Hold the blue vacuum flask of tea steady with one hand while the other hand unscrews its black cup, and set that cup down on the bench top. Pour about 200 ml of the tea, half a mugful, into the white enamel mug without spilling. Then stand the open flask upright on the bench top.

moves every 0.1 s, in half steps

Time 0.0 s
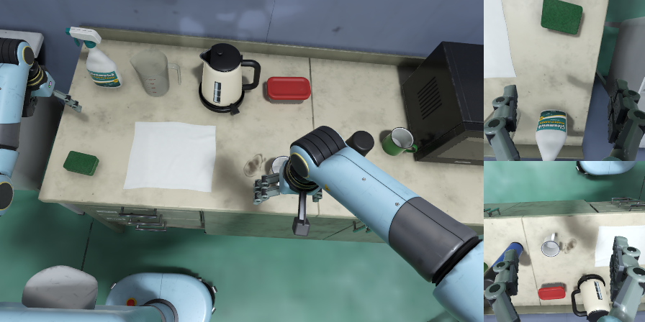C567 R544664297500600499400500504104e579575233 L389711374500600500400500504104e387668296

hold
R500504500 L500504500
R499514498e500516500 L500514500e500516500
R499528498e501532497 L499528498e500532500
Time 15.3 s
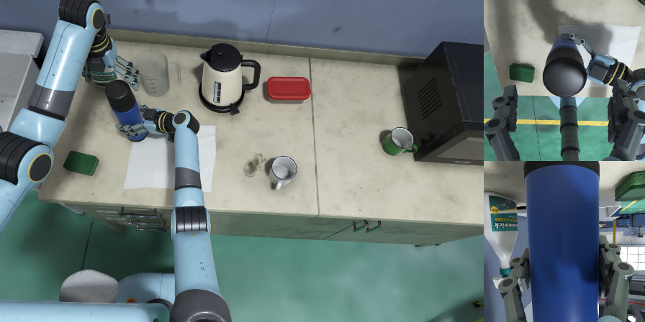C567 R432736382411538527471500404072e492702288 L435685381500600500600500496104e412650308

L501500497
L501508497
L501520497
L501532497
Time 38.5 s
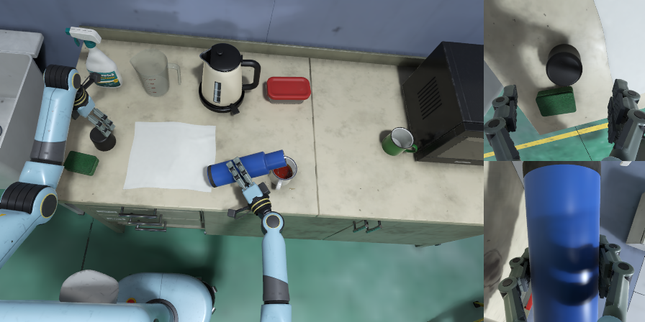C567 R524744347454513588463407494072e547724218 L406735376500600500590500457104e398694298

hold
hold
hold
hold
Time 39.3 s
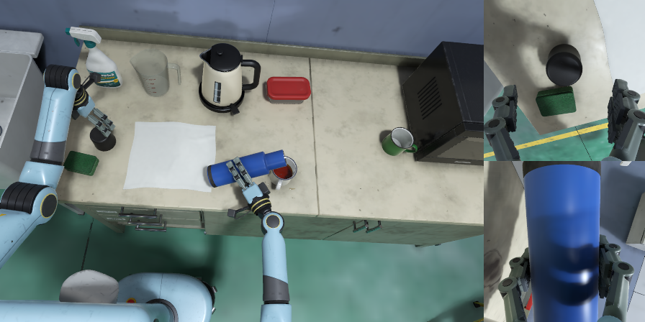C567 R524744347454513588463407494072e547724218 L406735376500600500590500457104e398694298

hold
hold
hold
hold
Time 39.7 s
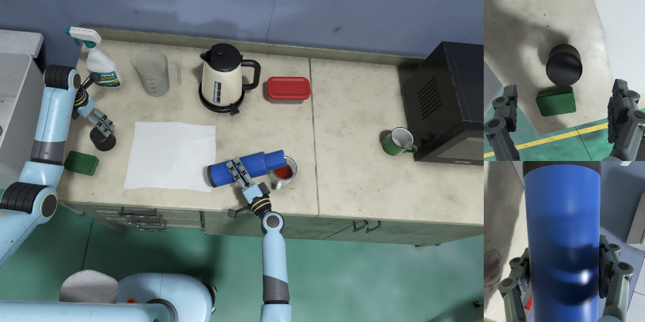C567 R524744347454513588463407494072e547724218 L406735376500600500590500457104e398694298

hold
hold
hold
hold
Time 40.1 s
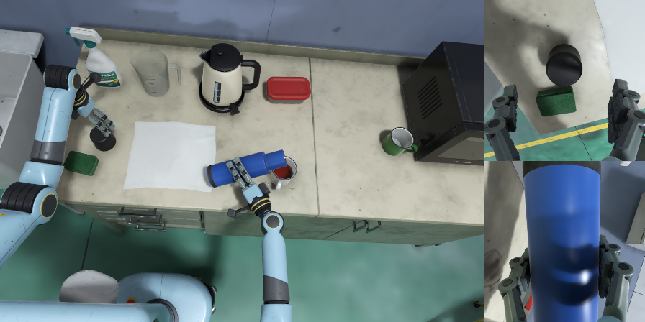C567 R524744347454513588463407494072e547724218 L407735376500600500590500457104e398694298

hold
hold
hold
hold
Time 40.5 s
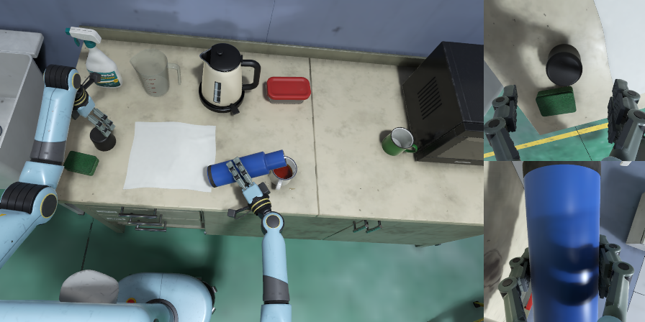C567 R524744347454513588463407494072e547724218 L406735376500600500590500457104e398694298

hold
hold
hold
hold
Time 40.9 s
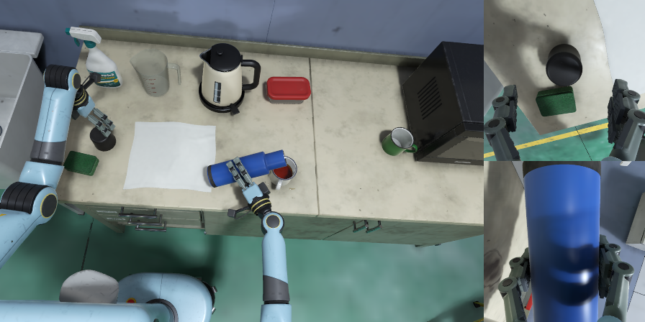C567 R524744347454513588463407494072e547724218 L407735376500600500590500457104e398694298

hold
hold
hold
hold
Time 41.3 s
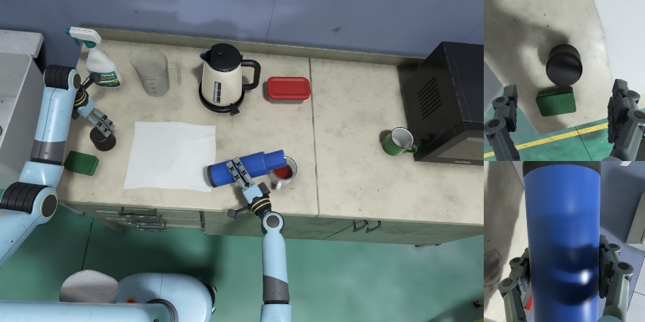C567 R524744347454513588463407494072e547724218 L407735376500600500590500457104e398694298

hold
hold
hold
hold
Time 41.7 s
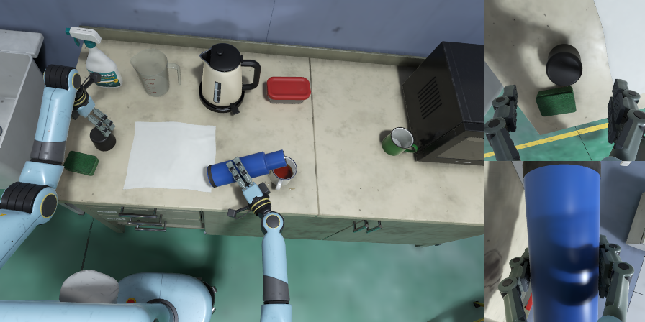C567 R524744347454513588463407494072e547724218 L406735376500600500590500457104e398694298

hold
hold
hold
hold
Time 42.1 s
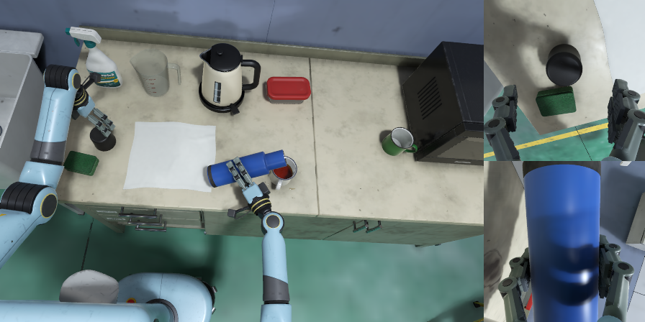C567 R524744347454513588463407494072e547724218 L407735376500600500590500457104e398694298

hold
hold
hold
hold
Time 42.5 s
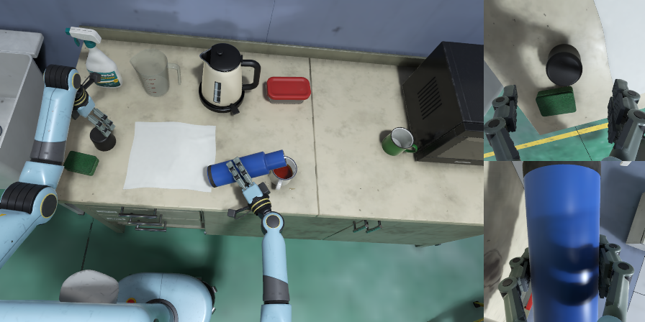C567 R524744347454513588463407494072e547724218 L406735376500600500590500457104e398694298

hold
hold
hold
hold
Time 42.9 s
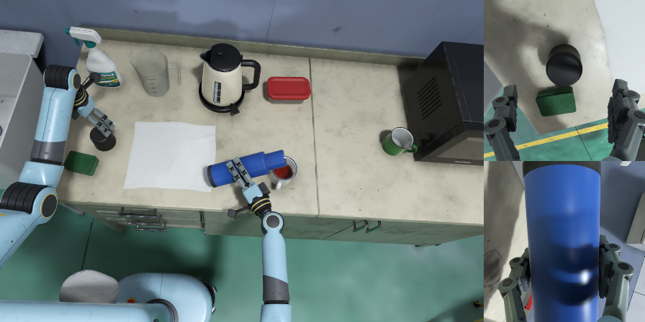C567 R524744347454513588463407494072e547724218 L407735376500600500590500457104e398694298

hold
hold
hold
hold
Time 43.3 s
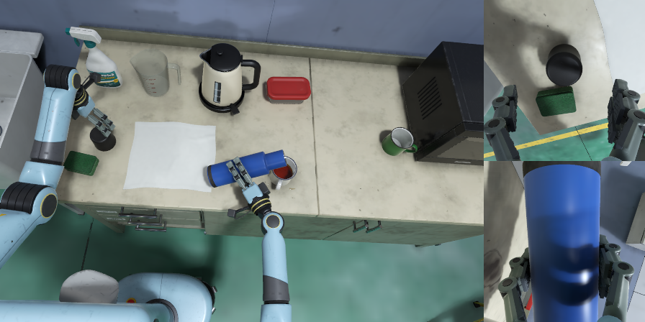C567 R524744347454513588463407494072e547724218 L407735376500600500590500457104e398694298

hold
hold
hold
hold
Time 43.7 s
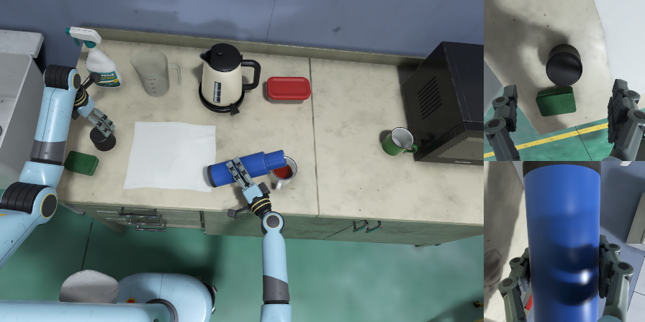C567 R524744347454513588463407494072e547724218 L406735376500600500590500457104e398694298

hold
hold
hold
hold
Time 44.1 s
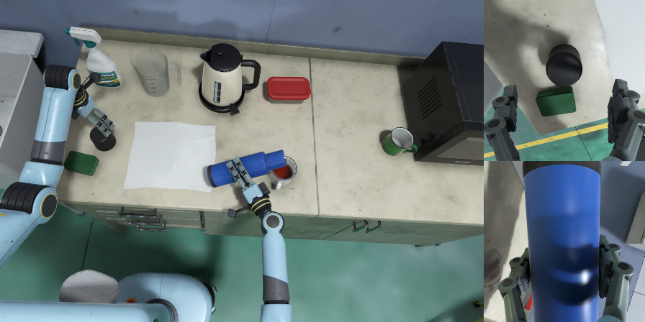C567 R524744347454513588463407494072e547724218 L406735376500600500590500457104e398694298

hold
hold
hold
hold
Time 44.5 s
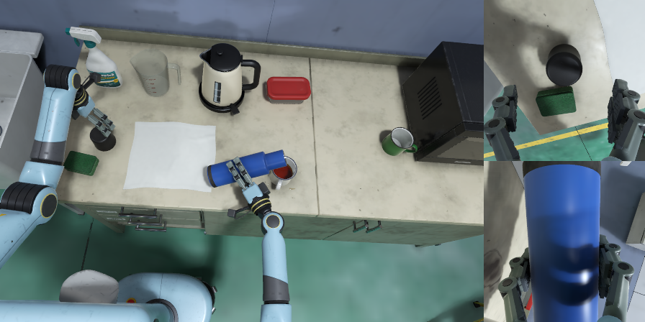C567 R524744347454513588463407494072e547724218 L406735376500600500590500457104e398694298

hold
hold
hold
hold
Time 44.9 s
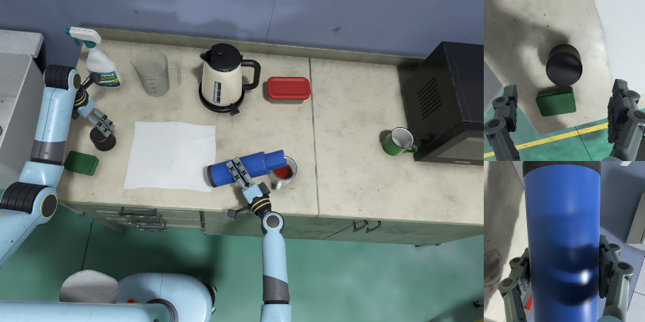C567 R524744347454513588463407494072e547724218 L406735376500600500590500457104e398694298

hold
hold
hold
hold
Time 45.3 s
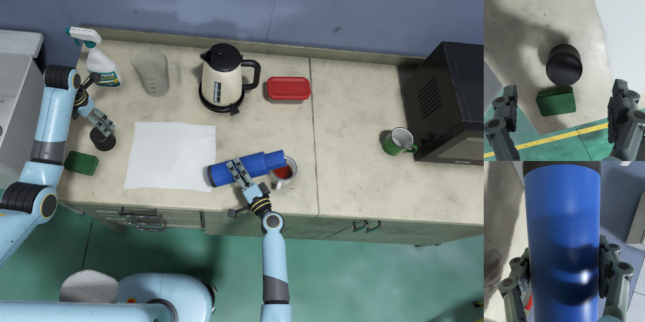C567 R524744347454513588463407494072e547724218 L406735376500600500590500457104e398694298

hold
hold
hold
hold
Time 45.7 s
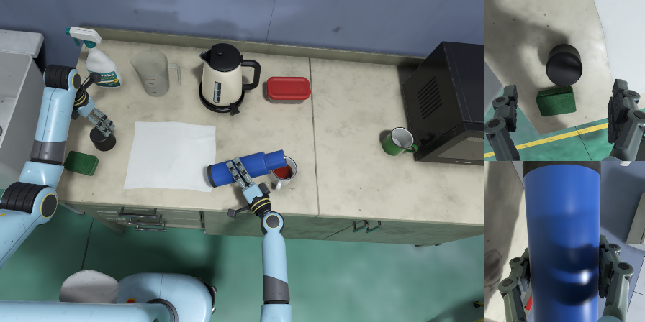C567 R524744347454513588463407494072e547724218 L406735376500600500590500457104e398694298

hold
hold
hold
hold
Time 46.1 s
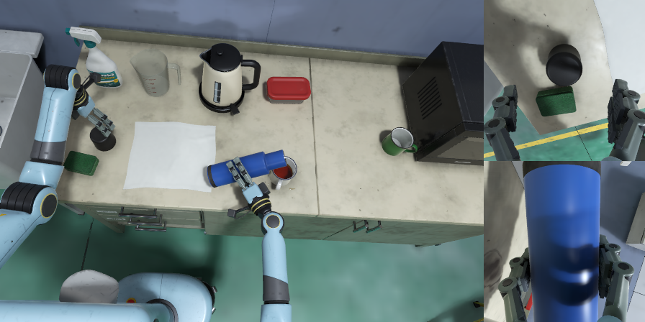C567 R524744347454513588463407494072e547724218 L406735376500600500590500457104e398694298

hold
hold
hold
hold
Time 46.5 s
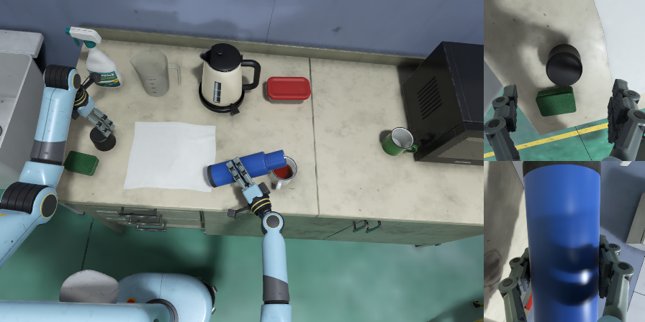C567 R524744347454513588463407494072e547724218 L406735376500600500590500457104e398694298

hold
hold
hold
hold
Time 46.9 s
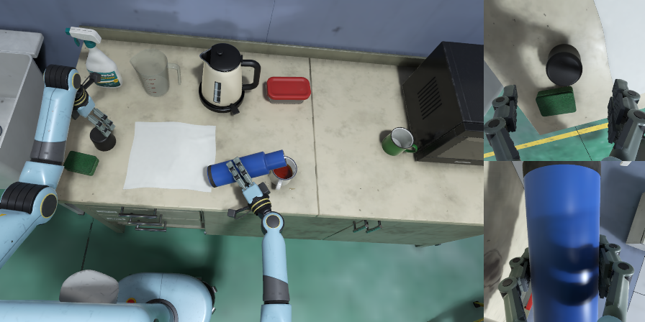C567 R524744347454513588463407494072e547724218 L406735376500600500590500457104e398694298

hold
hold
hold
hold
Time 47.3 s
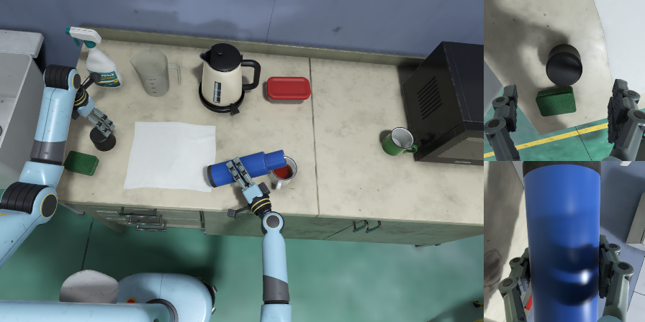C567 R524744347454513588463407494072e547724218 L406735376500600500590500457104e398694298

hold
hold
hold
hold
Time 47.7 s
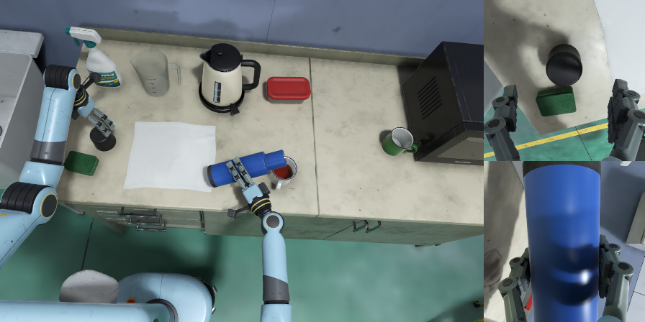C567 R524744347454513588463407494072e547724218 L406735376500600500590500457104e398694298

hold
hold
hold
hold
